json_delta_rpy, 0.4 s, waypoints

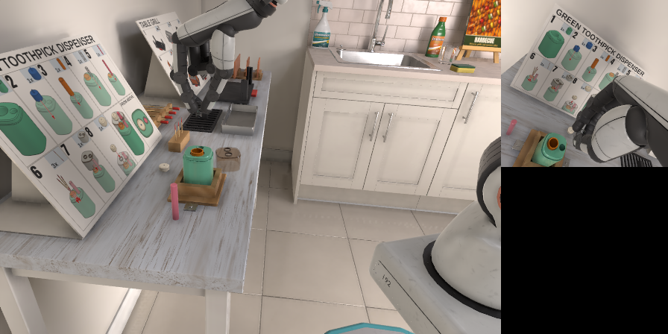R 455 -347 1005, 7 -3 -100, 87 -48 8, 1, tips 21 55 176, 34 77 178, 9 77 178, -14 58 86, -31 57 78. Camera 544 266 1208, -27 -84 -48, -96 27 6

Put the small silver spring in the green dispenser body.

{"arm": {"position": {"x": -1.0, "y": -2.9, "z": -21.7}, "rotation": {"roll": -0.5, "pitch": 0.3, "yaw": -1.1}, "grip": 0.00, "thumb": {"thumb_x": 0.2, "thumb_y": 4.1, "thumb_z": -1.1}, "index": {"index_x": -0.7, "index_y": -2.7, "index_z": -0.9}, "middle": {"middle_x": 0.0, "middle_y": -1.8, "middle_z": -0.8}, "ring": {"ring_x": 0.6, "ring_y": 0.6, "ring_z": 0.4}, "little": {"little_x": 0.6, "little_y": -0.1, "little_z": -0.2}}}
